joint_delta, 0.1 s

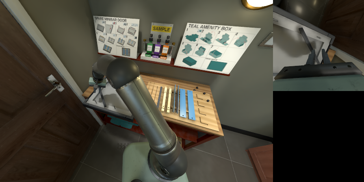R joints -43 37 -9 85 29 50 12, 500 427 151, -2 34 -94, -12 93 34, 22. Torso joints 469. Base. Camera 10 145 697, 65 -4 -75, -6 -100 0

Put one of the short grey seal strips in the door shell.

R464515472464415560507500 B500500500
